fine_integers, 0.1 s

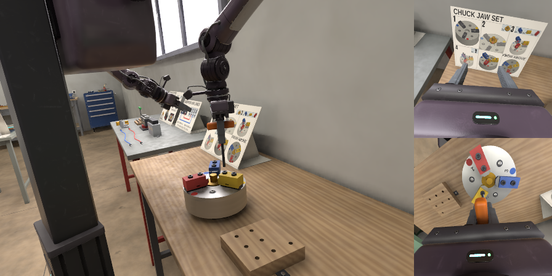R 334 -74 1022, 0 0 -100, 65 76 0, 17. L 540 374 1060, 81 -15 -57, -18 -98 0, 70. Base. Camera -198 -628 1232, 63 73 -26, 74 -67 -10
33388,-7424,102227,10836,29466,51,1743,54006,37385,106019,27023,-2420,14134,6993,0,0,0

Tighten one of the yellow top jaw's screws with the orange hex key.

33356,-7433,102266,10762,29486,23,8,53989,37398,106007,27034,-2423,14133,6992,10,-2,-1
